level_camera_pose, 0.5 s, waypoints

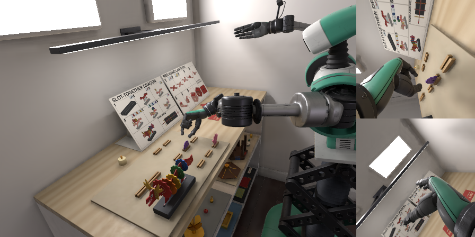R 312 88 1171, -99 14 -8, -7 3 100, 96, tips 15 -12 123, 21 106 124, 4 106 125, -13 107 122, -28 104 102. L -8 494 861, -47 65 -60, 84 13 -52, 12, tips 15 -28 124, 15 -66 125, 7 -43 74, -10 -40 66, -21 -39 60. Base. Camera 580, -4 43 90, 100 10 0
R578522543401514492493503600096t500500500i500500500m500500500r500500500l500500500 L498624465453565440584513448012t500500500i500500500m500500500r500500500l500500500 B500500500

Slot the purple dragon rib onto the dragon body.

L498627465453565440584513448012l500499499
